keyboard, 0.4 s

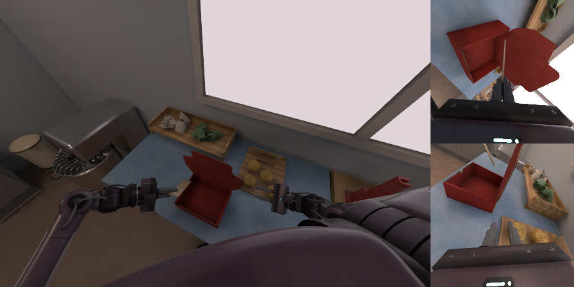R 193 638 244, -74 51 44, 21 -44 87, 24. L -165 565 222, 84 45 31, 16 -74 65, 2. Base. Head -16 50. Camera 743, 0 77 64, 100 0 0

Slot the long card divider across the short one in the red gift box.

R> d55 f6 w81 k1 e1 L> x2
